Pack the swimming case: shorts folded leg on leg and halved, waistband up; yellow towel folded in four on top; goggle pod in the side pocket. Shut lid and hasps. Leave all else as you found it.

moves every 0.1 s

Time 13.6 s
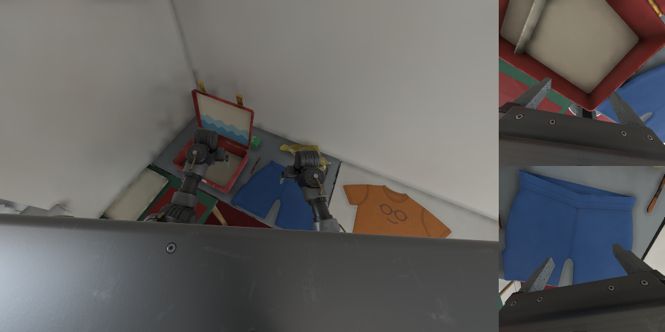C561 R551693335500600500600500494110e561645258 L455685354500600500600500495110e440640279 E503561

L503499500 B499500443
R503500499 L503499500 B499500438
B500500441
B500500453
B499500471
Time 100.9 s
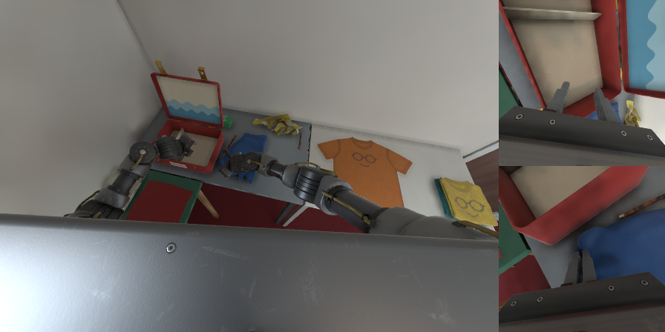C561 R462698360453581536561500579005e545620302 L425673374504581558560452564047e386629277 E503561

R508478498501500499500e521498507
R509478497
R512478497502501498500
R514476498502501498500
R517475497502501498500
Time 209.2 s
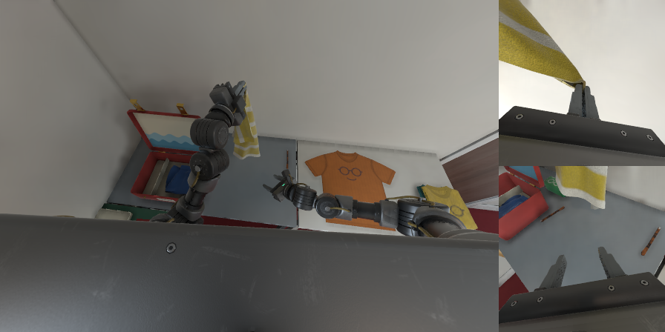C561 R520686334452564559574494567060e614621277 L492587374536503593461410518003e444641277 E503561

hold
hold
hold
hold
hold
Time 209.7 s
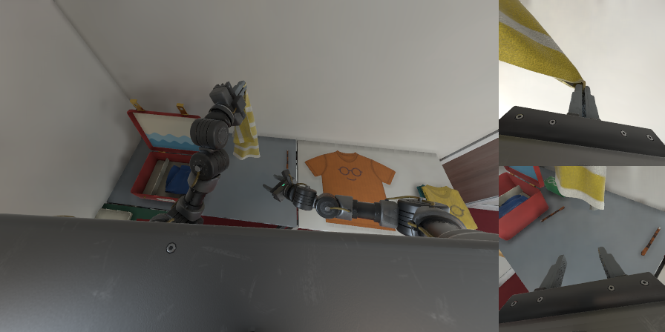C561 R520686334452564559574494567060e614621277 L492587374536503593461410518003e444641277 E503561

hold
hold
hold
hold
hold
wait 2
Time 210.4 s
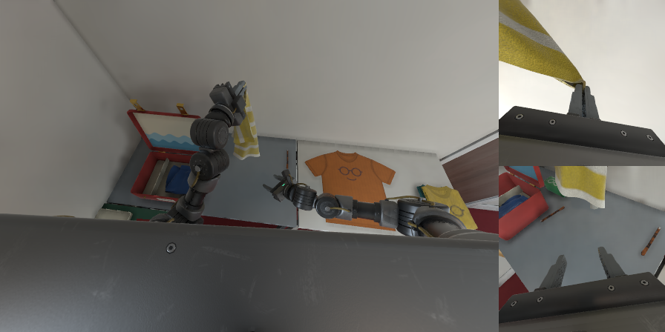C561 R520686334452564559574494567060e614621277 L492587374536503593461410518003e444641277 E503561

R500495501502499503482
R500490503505497505500
R501485505507496507500
R501482506507495508500
R501480508508495510500
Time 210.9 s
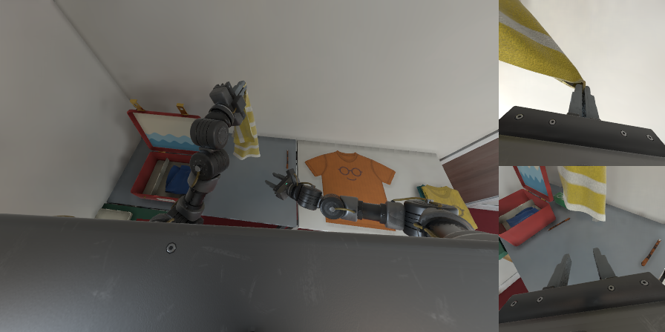C561 R521680337442554562571495570042e617619275 L492587374536503593461409518003e444641277 E503561

R501479510509494511500
R500478511509494512500
R501476512510494513500
R501476513510493513500e504494502
R501476513511493513500e502495504
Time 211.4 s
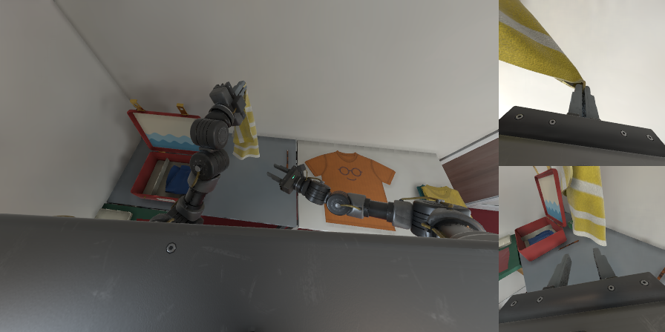C561 R521669342427530561563497577042e620617275 L492587374536503593461410518003e444641277 E503561

R500475514510493513500
R498476515508493513500
R494476517507494512500
R490478517506494512500
R486480517505494511500
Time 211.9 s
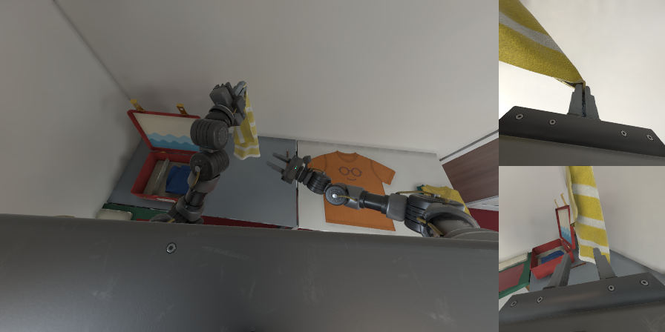C561 R519657350417505555555499584042e618617278 L492587374536503593461409518003e443641277 E503561

R485481518505494510500
R484483517505495509500
R485484516504496509500
R486487514504496508500
R489489511503497506500
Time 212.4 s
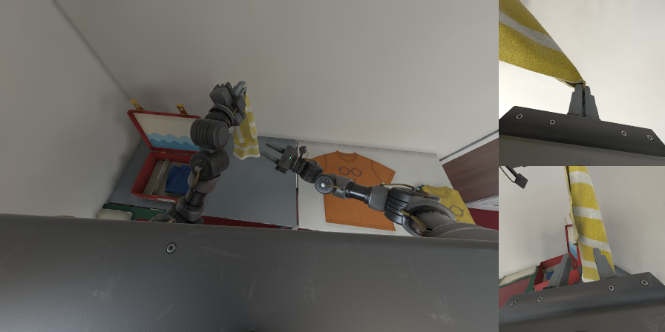C561 R511650358413488547548500588042e609620285 L492587374536503593461410518003e444641277 E503561

R493493507
R497497503501500501500
R500500500
hold
hold
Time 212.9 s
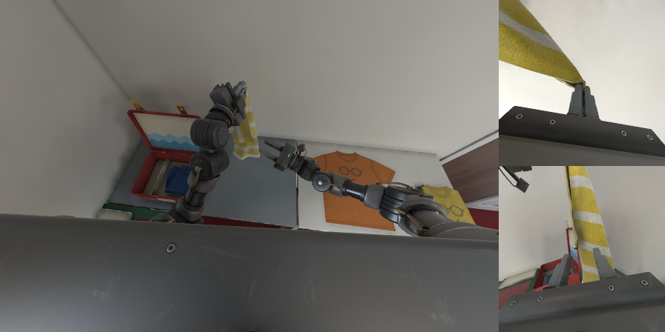C561 R510648359413486547547500588042e607620286 L492587374536503593461409518003e443641277 E503561

R497496499
R494492498
R492488497
R490487497
R488489499
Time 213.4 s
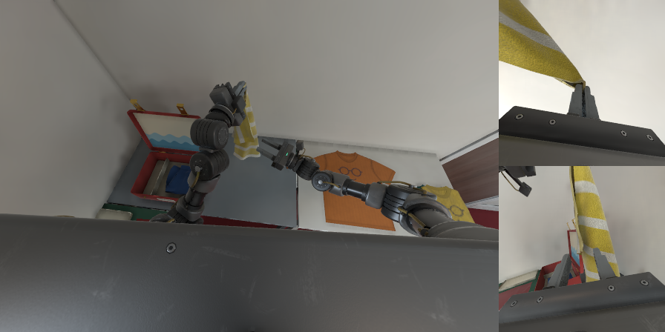C561 R507644358413486547547500588042e607620286 L492587374536503593461409518003e443641277 E503561

R486491500e495498508
R485494501
R485497503
R485499505
R486500507
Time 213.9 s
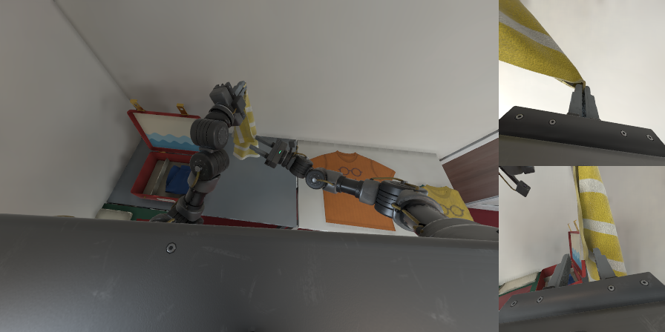C561 R500642360413486547547500588042e604620290 L492587374536503593461410518003e444641277 E503561

R488500507
R490500507
R495500504
hold
hold
R500500500
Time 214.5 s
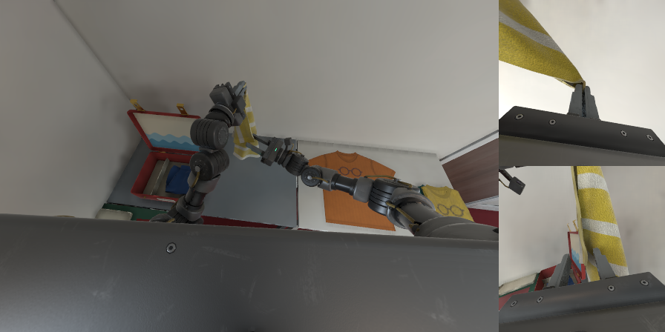C561 R496642362413486547547500588042e600620292 L492587374536503593461410518003e444641277 E503561

hold
R499500500500500500460
R500500500500500500460
R500500500500500500460
R500500500500500500466
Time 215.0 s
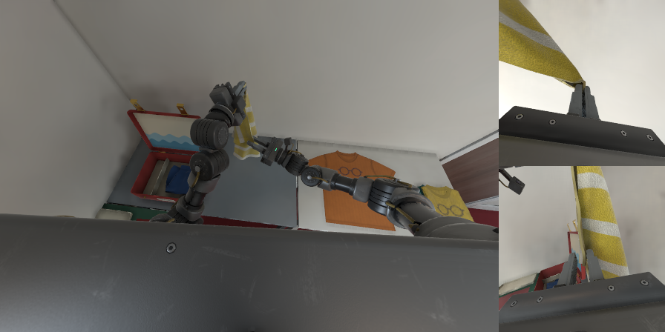C561 R496642362413486547547500588012e600620292 L492587374536503593461410518003e444641277 E503561

hold
R500499499
hold
hold
R500500500
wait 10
R501500500 L499500499
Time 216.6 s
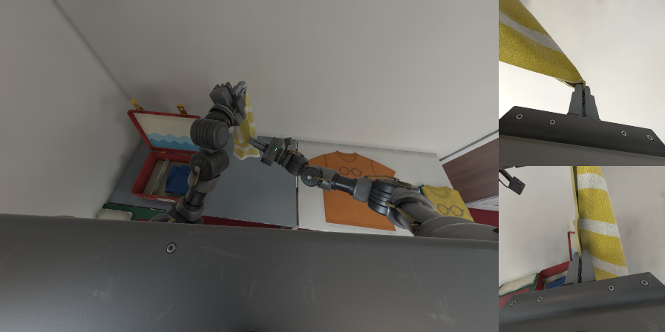C561 R496642362413486547547500588003e600620292 L492587374536503593461410518003e444641277 E503561

R504500501 L497500498499499497500
R508499503499501499500 L495500496498499495500
R511498504499501498500 L494500495497499493500
R513497505499502498500 L493502495496500492500
R515496505499502498500 L492502495495500491500
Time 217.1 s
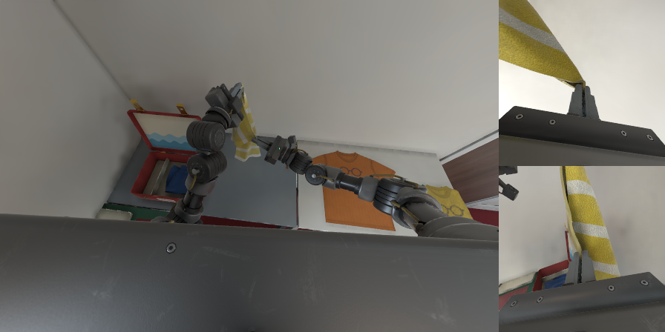C561 R501641364413489549549500587003e603619292 L489588372536504593453415522003e443641275 E503561

R515496506498502497500 L491502496495500490500
R515495506498502497500 L491502496495499489500e489501499
R516494506498502497500 L492503497495499489500e487501499
R518493506498502497500 L492503497494499488500e487501500
R518493506498503497500 L492504498494499488500e486501501
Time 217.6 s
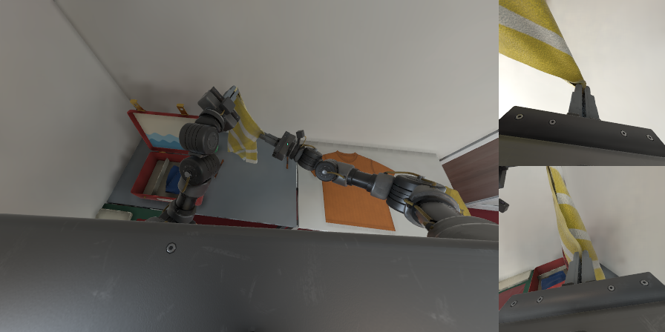C561 R509639367415495552552501585003e610614291 L485589370535506593437428529003e437642275 E503561

R518492505498503497500 L492504500495500488500e483501502
R517490505498503496500 L492504503496500489500e482500502
R519488505498502496500 L491505505496499489500e479499503
R518486504497502496500 L491506506496499490500e479498505
R518484504497503496500 L492507507496499490500e480498504
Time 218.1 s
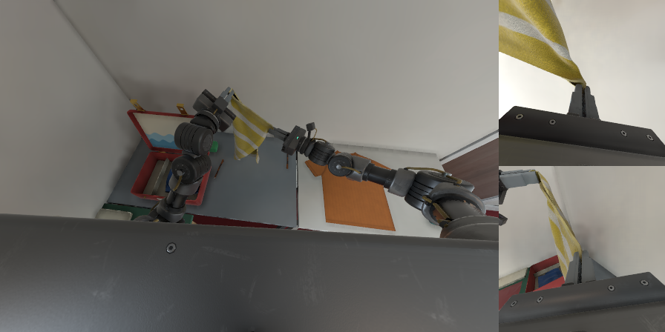C561 R518633369417503555556501583003e618607291 L481592372536507593425442533003e428641276 E503561

R518483504497503496500 L493508508496500489500e482498504
R517482504498503496500 L494508508496500489500e485498502
R515483503497502496500 L495509507496499490500e488498501
R513482503497502496500 L496509505497499491500e491499499
R512483503497503496500 L496510504497499492500e493500497
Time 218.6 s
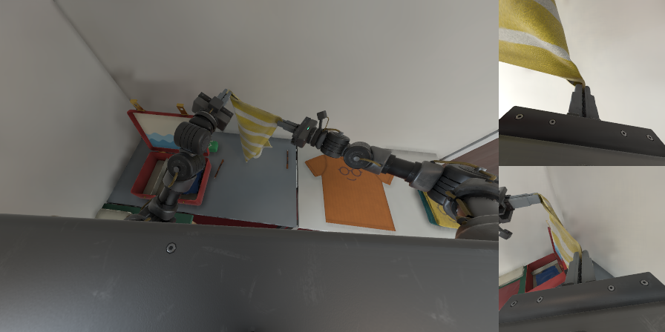C561 R526624371420511558559500581003e626598290 L478596375536506593416458535003e421641277 E503561

R510483502497503496500 L497511503497500493500e495501495
R510482502498503497500 L497510503498500494500e496501495
R508483501498503497500 L497511502498499495500e496501494
R508483501498503497500 L497512502498499496500e497501494
R507483501497503497500 L498511502498499496500
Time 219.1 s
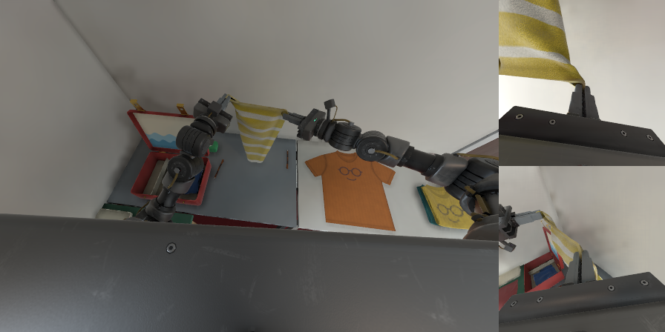C561 R530616372423518562563500578003e631591290 L477602377536507593413467536003e419641275 E503561

R507484501497502497500 L498512502499499496500
R506485501498502498500 L498511502499499496500e504504491
R505485501499502498500 L497510501499499496500e508505489
R505487501499503498500e505487502 L497509501499499497500e514505488
R504489500 L498509500499499498500e516505487
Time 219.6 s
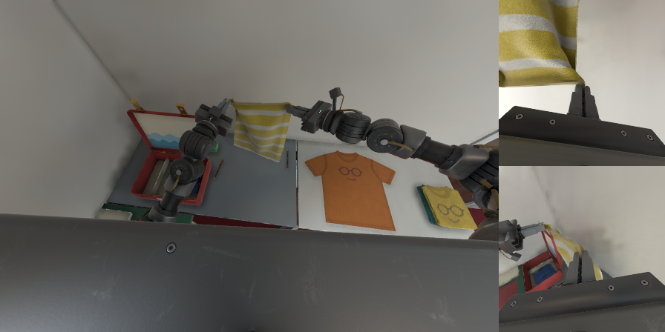C561 R531609372426524563565500576003e634584291 L477607377536506593411473537003e421643270 E503561

R504493500499502500500 L498505500499499499500e512503491
Le506501496
hold
L496501501
L496501501500499500500
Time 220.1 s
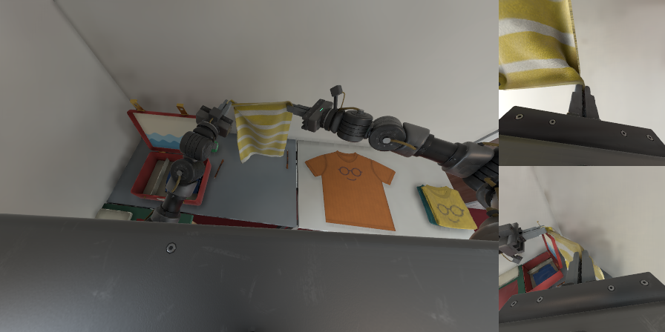C561 R532608372427524563565500576003e634583292 L478608377537506593411474537003e424644268 E503561

hold
hold
hold
hold
hold
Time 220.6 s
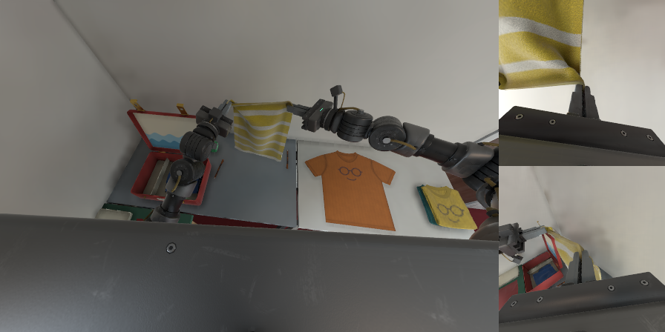C561 R532608372427524563565500576003e634583292 L478608377537506593411475537003e423644268 E503561

hold
hold
hold
hold
hold
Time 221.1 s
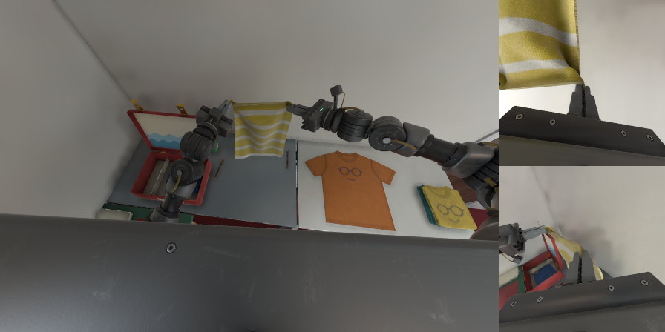C561 R532608372427524563565500576003e634583292 L478608377537506593411475537003e424644268 E503561

hold
hold
hold
hold
hold
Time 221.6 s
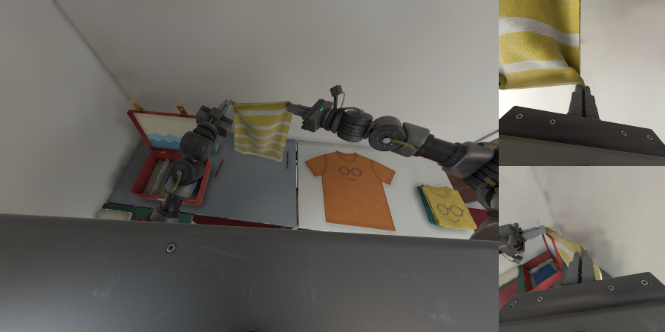C561 R532608372427524563565500576003e634583292 L478608377537506593411475537003e424644268 E503561

hold
hold
hold
hold
hold
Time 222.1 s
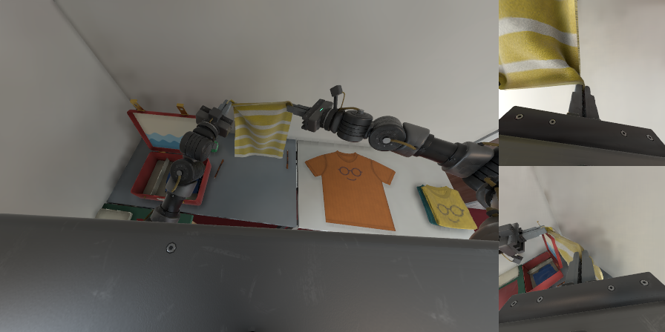C561 R532608372427524563565500576003e634583292 L478608377537506593411475537003e424644268 E503561

hold
hold
hold
hold
hold
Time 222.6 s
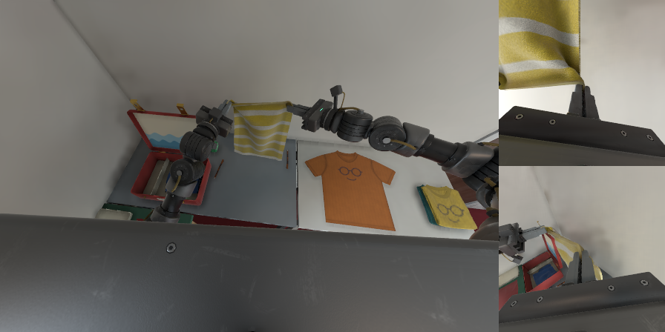C561 R532608372427524563565500576003e634583292 L478608377537506593411475537003e424644268 E503561

hold
hold
hold
hold
hold
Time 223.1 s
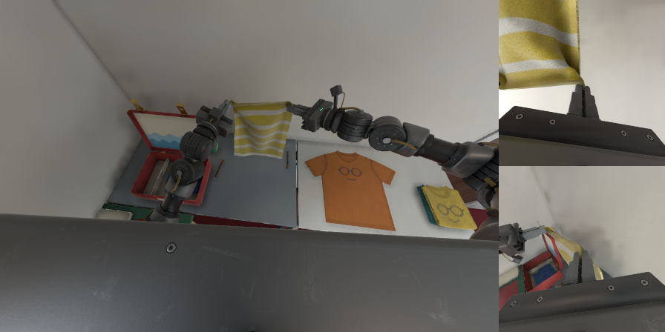C561 R532608372427524563565500576003e634583292 L478608377537506593411475537003e424644268 E503561

hold
hold
hold
hold
hold
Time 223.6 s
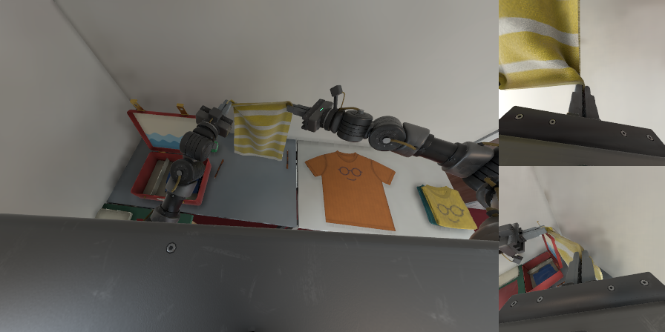C561 R532608372427524563565500576003e634583292 L478608377537506593411475537003e424644268 E503561

hold
hold
hold
hold
hold
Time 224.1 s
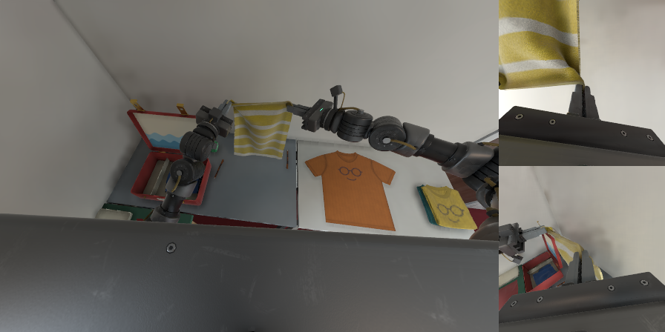C561 R532608372427524563565500576003e634583292 L478608377537506593411475537003e424644268 E503561

hold
hold
hold
hold
hold
hold
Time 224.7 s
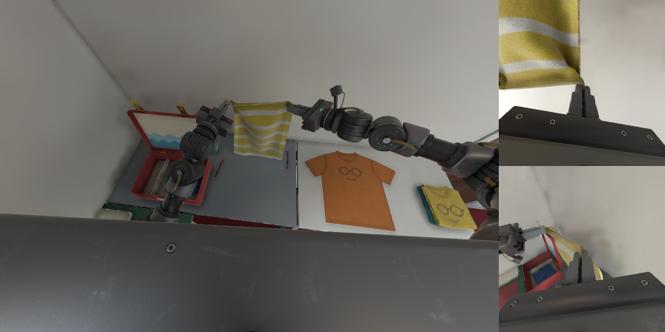C561 R532608372427524563565500576003e634583292 L478608377537506593411475537003e424644268 E503561

hold
R500499496 L495501498500499501500
R498499491 L493501495500499502500
R496500487 L491502492500499503500
R495500485 L491503491500499503500
R494501484 L490504490500499503500
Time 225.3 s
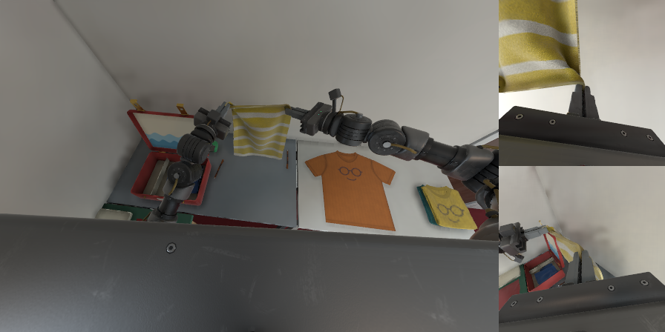C561 R529608368427524564566500575003e634584291 L476608375537507593411472537003e421644266 E503561

R493501483 L490504489500499504500
R492502481 L490504488500499504500
R491503479 L490505488500499504500
R491503478 L489505487500499505500
R491503478 L489506486500499505500
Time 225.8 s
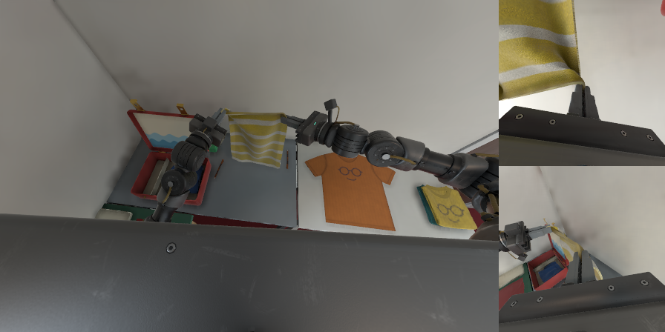C561 R525609359427524564566500575003e634587289 L472611369537509593413467537003e417644260 E503561

R491504477500500500500 L490506485500499505500
R491505477 L490506486500499505500
R491505477 L490506486500500505500
R491505477e498511494 L491506485500500505500
R492505478 L491506485500500505500
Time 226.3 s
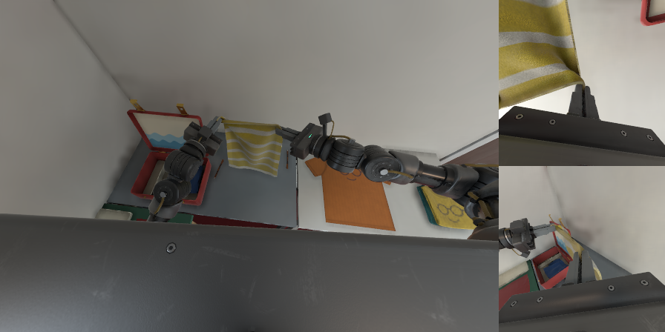C561 R520612348427525563566500576003e633592286 L469613362537511592416461538003e413644253 E503561

R492506478 L491506486500499505500
R493506479499500500500 L492506486500500505500
R493506480 L493506487499500505500
R494506481 L493506488499500505500
R494507483500501500500 L494506489500499505500
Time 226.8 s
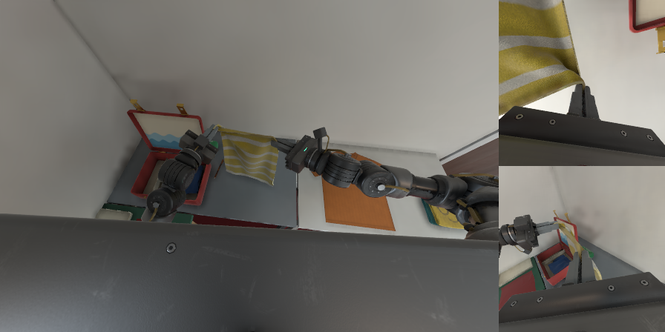C561 R516615338427526563565500576003e631598283 L466616355537514592419456539003e409644246 E503561

R496506485500501499500 L494505489500499504500
R496506486 L495505490500500504500
R497506487499500500500 L495504492500500504500
R497505489 L496504494
L497502496500499502500
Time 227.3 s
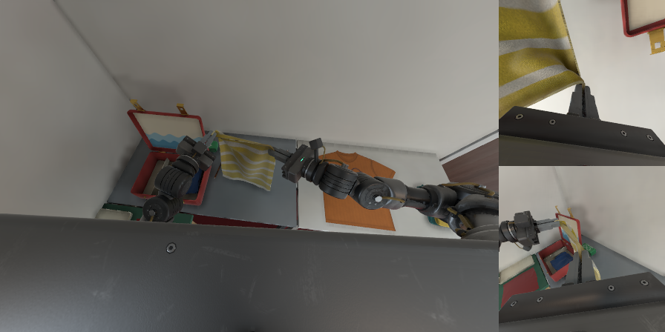C561 R514618332427528563566500576003e629604280 L464618350536516592422452539003e408643240 E503561

R500501497 L498501498
hold
hold
hold
hold
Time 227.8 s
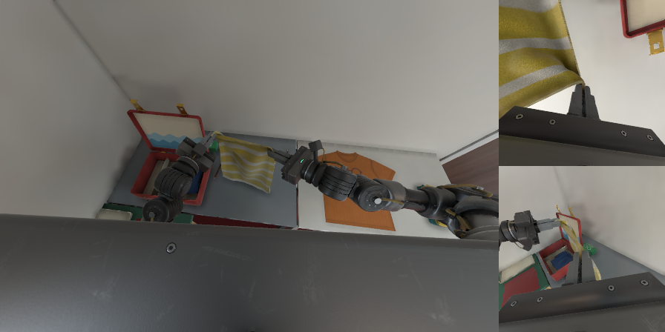C561 R513619331427528563565500576003e629604280 L464619350536516592422452539003e409643239 E503561

hold
hold
hold
hold
hold
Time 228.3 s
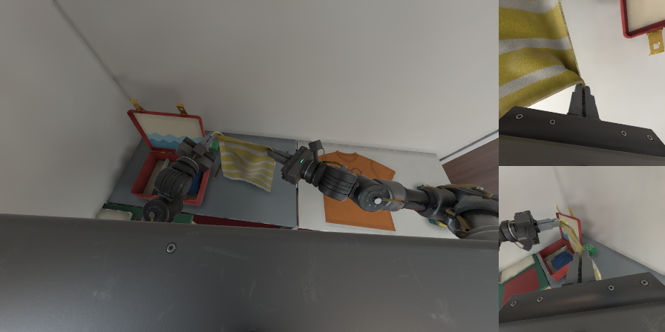C561 R513619331427528563565500576003e629604280 L464619350536516592422452539003e409643239 E503561

hold
hold
hold
hold
hold
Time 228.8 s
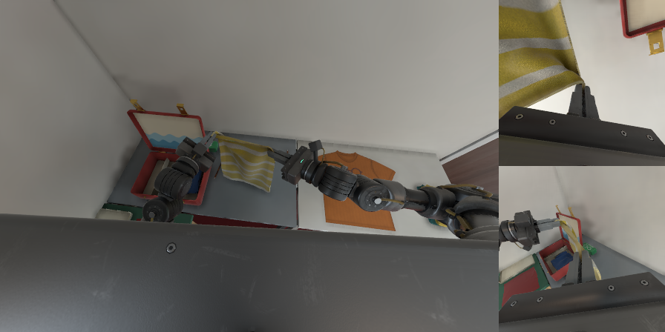C561 R513619331427528563565500576003e629604280 L464619350536516592422452539003e409643239 E503561

hold
hold
hold
hold
hold
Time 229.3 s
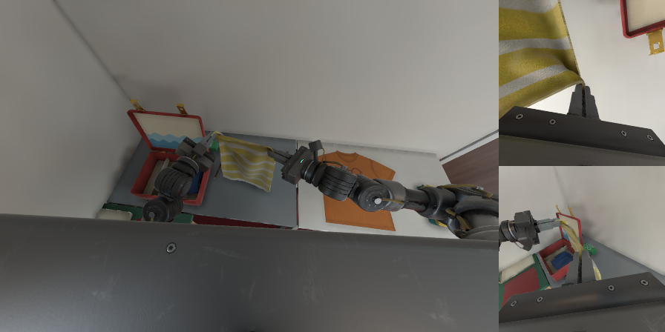C561 R513619331427528563565500576003e629604280 L464619350536516592422452539003e409643239 E503561

hold
hold
hold
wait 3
R503500505500501500500 L500500506499500502500
R505500510 L502501511
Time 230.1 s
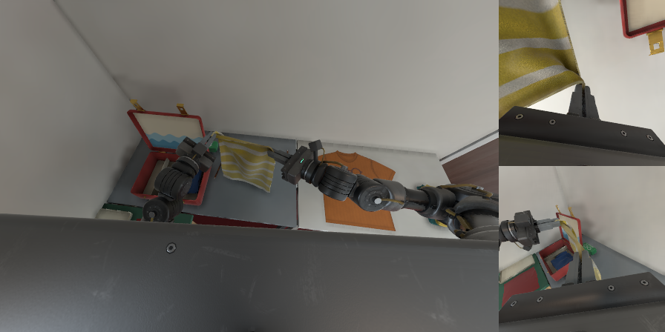C561 R513619332428528563566500575003e629604280 L464618350536517592422452539003e408643240 E503561

R506501515500501499500 L504502514
R506502516 L505503515499499501500
R506502516500501499500 L505502515
R507502515500501499500 L506502515499500501500
R507503515 L506503515499500502500
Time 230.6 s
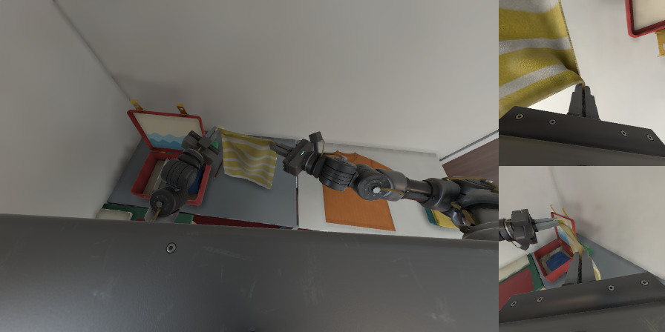C561 R516620339429530564566499575003e630600283 L467619357536518592422452540003e411644247 E503561

R506504516500501498500e502489509 L505504515498500502500
R506506516499501498500e501490509 L505505515
R506507516500501497500 L505506516498499501500
R506510516500501497500 L505508515498499501500
R506510515500501497500 L505509514497500502500
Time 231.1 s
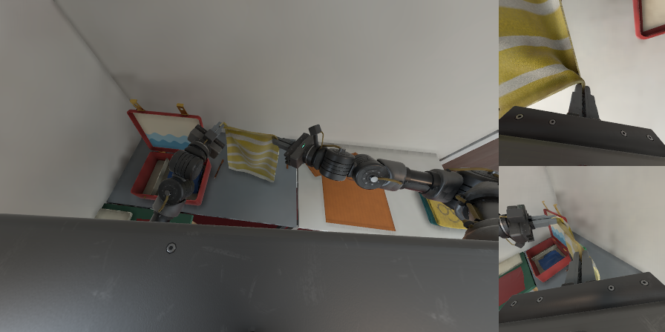C561 R519623347431533564567496574003e630596287 L470622364535522591422452541003e415645254 E503561

R506513515500502497500 L505511514497500502500
R506515515500502497500 L505513515497500502500
R506518515500501497500 L505516516498500502500
R506519515500501497500 L505518516497500502500
R506521515501502497500 L506518515
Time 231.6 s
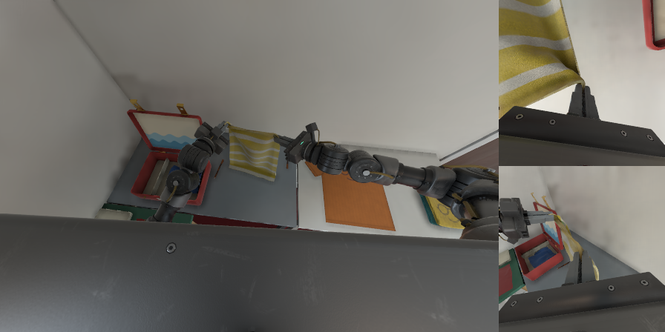C561 R522630355434537565568493573003e629597288 L473629372535527590424452544003e418644260 E503561

R507521515501502496500 L506519515497500501500
R507522516500502496500 L505521515497500502500
R507521517500502496500 L505520515497500502500
R507521517500502496500 L506520515497500501500e512499509
R507521518500501496500 L506520517497500501500e520500508
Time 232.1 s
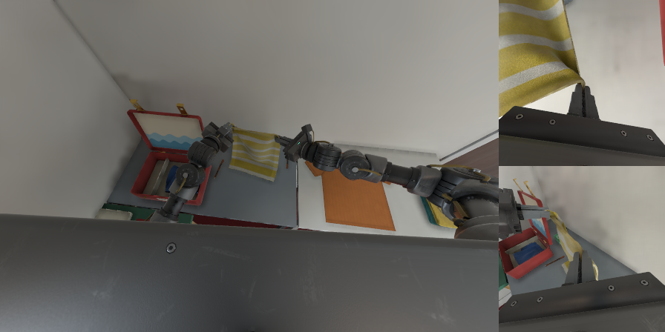C561 R525641363438540567570488571003e625600290 L476639380534532589424453546003e422644265 E503561

R508520519500501495500 L507519518497500502500e526500507
R509520521500501495500 L507520519497500502500e527499509
R509520522500501495500 L508520520497500502500e526498512
R509522523500501495500 L508520522497500501500e527496514
R509522523500501495500 L509521523496500501500e523495517
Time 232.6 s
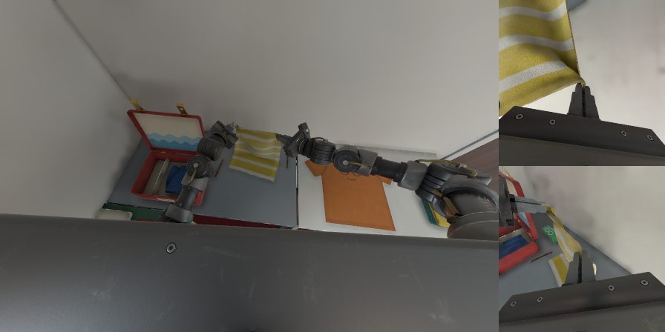C561 R529652373442545568569483570003e621601294 L480649390533537587426454548003e435643270 E503561

R509521522500501495500 L509521523496500501500
R508521521500501495500e488501511 L508522522497501502500
R507520519500501494500 L507521520497501501500
R506520515500501494500 L506521518497500501500
R505520511500501494500 L506520515496500501500
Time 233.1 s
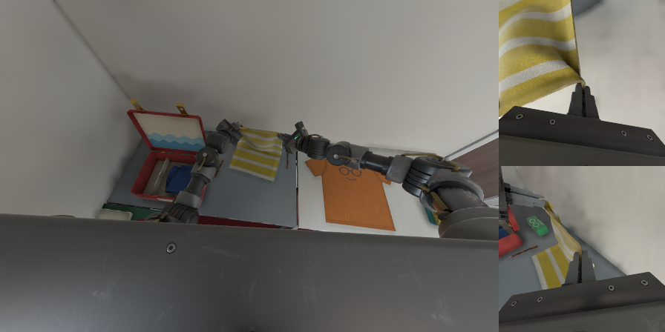C561 R533662383447550568568477569003e615602299 L484660400533542585426455551003e441640280 E503561

R503519506500500494500 L505519511496500502500
R501518501500500494500 L503518507497500502500
R498516494500500493500 L500519500496501502500
R495515488500500492500 L497517494496502502500
R492514483501499491500 L494516487495503502500
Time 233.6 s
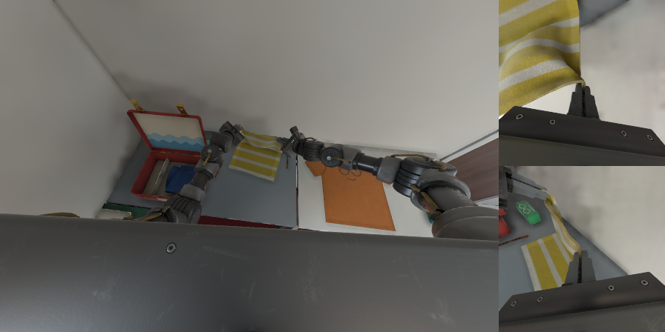C561 R533671383453556568565470569003e611605300 L485669403532549581428456554003e442638284 E503561

R492514480501499490500 L493516481495503502500e500506485
R492514479501499491500 L492515478496503502500
R493514479500499491500e495505499 L493515477496503502500
R493514481501499492500e495505499 L492515480496502502500
R493514482501499493500 L492516481496502501500
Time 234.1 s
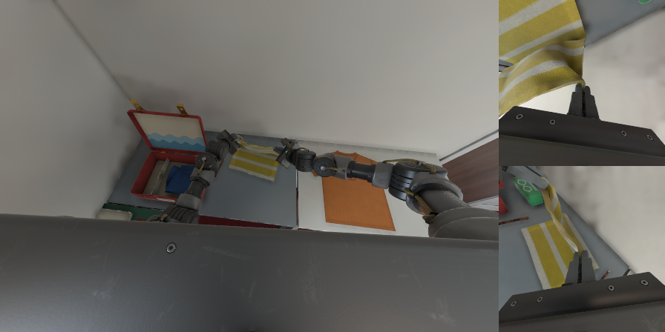C561 R529678373461562568559460570003e609608299 L481677393534555576432458560003e440641277 E503561

R493515483501498494500 L493516482496502501500
R494514484501498494500 L493515483497502501500
R494514484501498493500 L494515483497502502500
R494514483501499494500 L494515483497502502500
R494514484501499494500 L494515483497502502500
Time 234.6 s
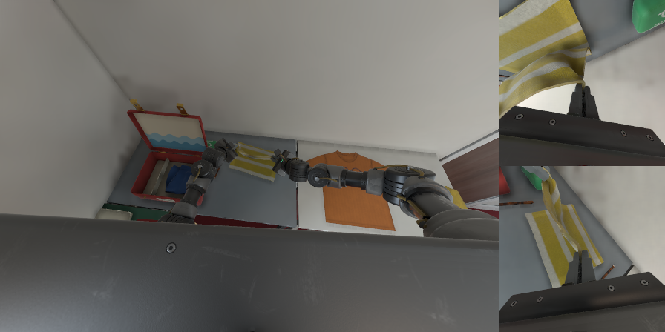C561 R526685365466565568552453571003e606612297 L478684384534560572435460565003e437643271 E503561

R494514484501498494500 L493515483497502501500
R494514485500498494500 L494514484497502501500
R494513486500499495500 L495514485497502501500
R494513486500499495500 L495514486497502501500
R495513487501498496500e492506499 L494514486497502501500
